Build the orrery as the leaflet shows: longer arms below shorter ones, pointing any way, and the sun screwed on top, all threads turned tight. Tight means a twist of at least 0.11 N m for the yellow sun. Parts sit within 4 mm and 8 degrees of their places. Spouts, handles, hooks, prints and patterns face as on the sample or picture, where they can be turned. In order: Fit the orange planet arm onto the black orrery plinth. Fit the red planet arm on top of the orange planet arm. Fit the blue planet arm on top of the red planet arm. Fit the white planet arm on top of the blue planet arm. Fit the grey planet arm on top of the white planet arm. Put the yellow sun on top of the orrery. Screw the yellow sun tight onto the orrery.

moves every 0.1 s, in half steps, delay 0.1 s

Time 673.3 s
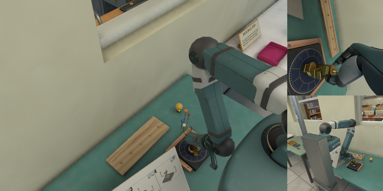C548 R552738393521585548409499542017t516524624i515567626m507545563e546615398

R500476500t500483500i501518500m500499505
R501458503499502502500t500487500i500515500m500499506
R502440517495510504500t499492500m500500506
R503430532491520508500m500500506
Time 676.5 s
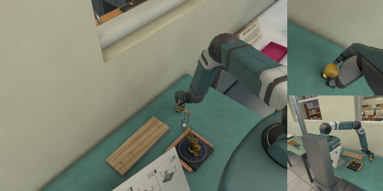C548 R542753459499600502470498595025t515518624i515573626m506544574e563617405

Rt500501500i500493500
Rt501505499i501493498m500500499
Rt501511498i502489497m501500497
Rt501518496i502485495
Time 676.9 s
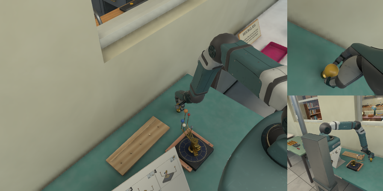C548 R542753458499600502470498595022t515519624i515569626m506544574e563617405

Rm500500497
R500496500m500500497
R500480500i502485496m500500497
R501458498m500500497
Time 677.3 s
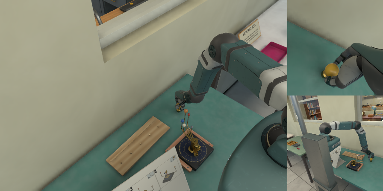C548 R542752458499600502470498595020t515521624i515568625m506544569e563617405

R501432494
R502412489m500500497
R502402480
R504402470498498499500m500500497
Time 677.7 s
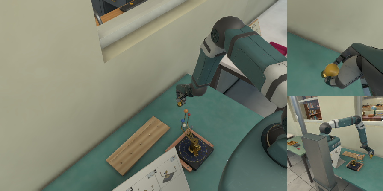C548 R542739457499600502470498595020t515521624i515568625m506544567e563603406

R507406456
R509414440498498499500
R511428425498498499500t502516497m500501499
R514442416498496499500
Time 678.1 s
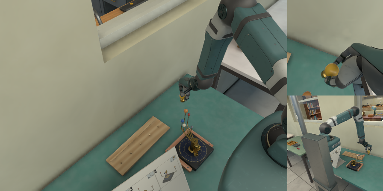C548 R544719448499600502468498595020t515521624i515568625m507544564e563581402

R515460405498496499500
R517476399498496499500
R516494396498496499500
R516506396498494499500
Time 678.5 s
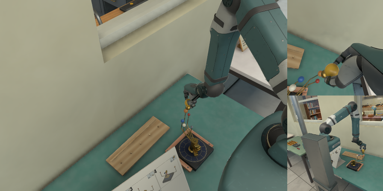C548 R548710426500600502465498594021t515521624i515568625m506545563e562570398

R515520398498494499500
R513530401498494499500
R512540410498494499500
R513546422498494499500
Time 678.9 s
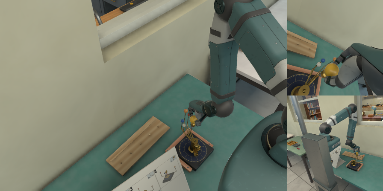C548 R551714404500600501461499592021t515521624i515568625m506545563e558575398

R508544447
R504536470498498499500
R500520488
R499506497
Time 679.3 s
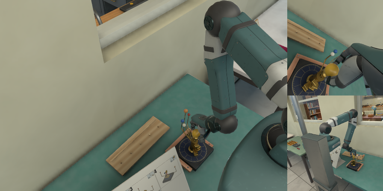C548 R553723394500600500458500591021t515521624i515568625m506545563e554588401

R500500500500500500500
hold
R500500500
R500504500
R500508500
R501510498
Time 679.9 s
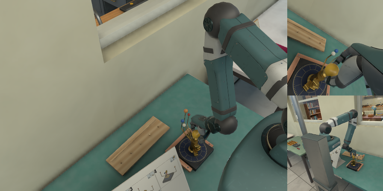C548 R553724394500600500458500591021t515521624i515568625m506545563e554589401

R501510498
R500510500
R499510502
hold
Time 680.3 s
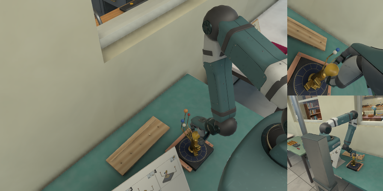C548 R553726394500600500458500591021t515521624i515568625m506545563e553592401

hold
Rt501507499i501494499m500500501
Rt500499500i500501500m500500502
Rt500495500i500504500
Rt495496500i504503500m500500503
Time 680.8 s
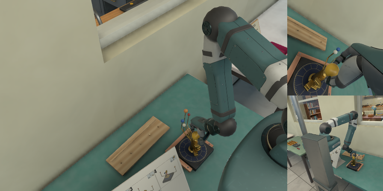C548 R553727394500600500458500591022t515520624i515569625m506545564e553593401

Rt488500500i511500500
Rt484505500i516495500m500500502
Rt485508500i515493500m500500502
Rt492508500i507492500
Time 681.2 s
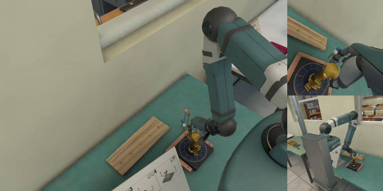C548 R553727394500600500458500591022t501520624i529569625m506545567e553593401

Rt500509500i499492499
Rt506510500i495491498m500500501
Rt508507500i495493498
Rt507505500
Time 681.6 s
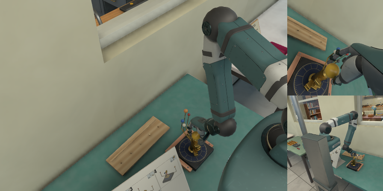C548 R553727394500600500458500591011t498528625i532562625m506545569e553593401

Rt508504499i494494498
Rt509504499i493495498
Rt511504499i492496498m500500501
Rt511505499i491495498
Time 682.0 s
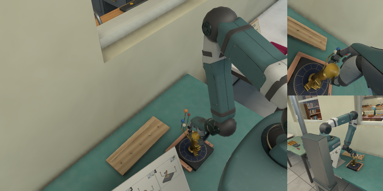C548 R553727394500600500458500591015t502525624i528565625m506545569e553593401

Rt512505499i492495498
Rt511507499i493494498
Rt509508498i495493498
Rt505500500i496500500
